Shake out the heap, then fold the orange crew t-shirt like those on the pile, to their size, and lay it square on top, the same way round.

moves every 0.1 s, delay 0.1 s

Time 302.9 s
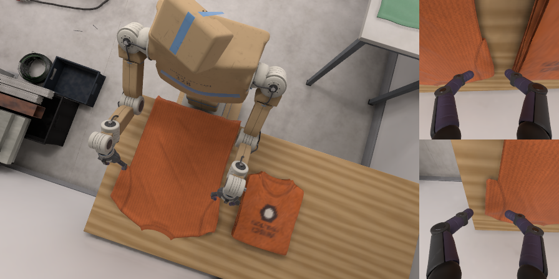C584 R390769252487592462595500469059t500462646i500538646e409761323 L513769211487591461595500469058t500538646i500463646e540761281

R500504501
hold
hold
hold
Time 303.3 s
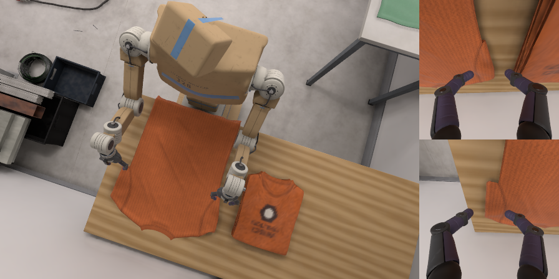C584 R389771252487591462595500469059t500462646i500538646e408763323 L513770211487591461595500469058t500538646i500463646e540763280

hold
R496508487495500501500t500504500i500497500 L497508487495500502500t500496500i500503500
R491516473489499502500t500505500i500495500 L493517472491501505500t500495500i500505500
R489520466487498502500t500505500 L492521466489501506500t500495500
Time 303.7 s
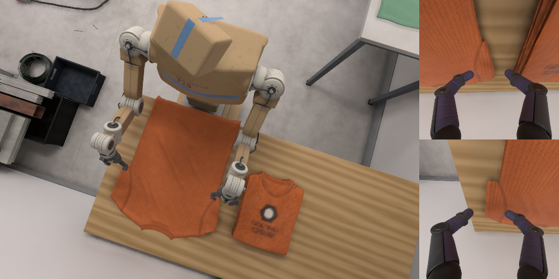C584 R388773248487590457595499469056t500464646i500536646e409764324 L512773207485589457595501469055t500536646i500464646e540764281

R489519467487498502500t500505500i500495500 L491519467488501506500t500496500i500505500
R489519468486499502500t500503500i500496500 L491520467487501506500t500497500i500504500
R489519468486499502500t500511498i500484497 L491520468488501506500t500489498i500515497
R491519472489499502500t500504499i500495499 L493520472491501505500t500496499i500504499
